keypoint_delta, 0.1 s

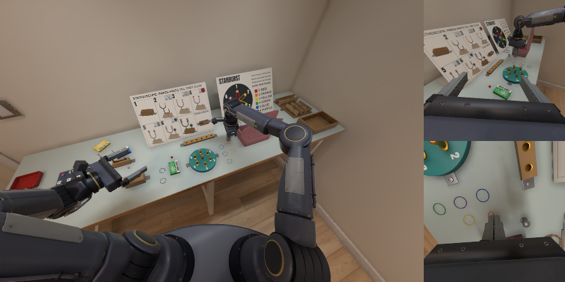R 98 631 575, 0 100 0, -17 0 98, 0. L -302 469 314, 59 24 78, 77 12 -62, 110. Base. Camera 672, 0 75 66, 100 0 0

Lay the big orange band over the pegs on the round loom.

R489493493499500494502500503 L500500500500500500500500500 B500500500
